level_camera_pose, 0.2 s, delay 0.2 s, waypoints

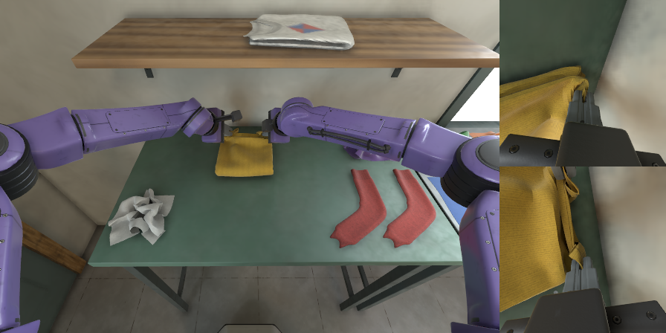R 58 459 568, -27 72 64, 0 -66 75, 4. L -75 460 570, 31 71 63, 1 -66 75, 3. Base. Head 0 48. Camera 514, 0 74 67, 100 0 0
R514615392473572564500434575004 L481615393531571563501434575003 B500500500 E500500

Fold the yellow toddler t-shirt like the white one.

R514617394473573563500435576000 L481617394531572562501435576000 B500500499 E501499
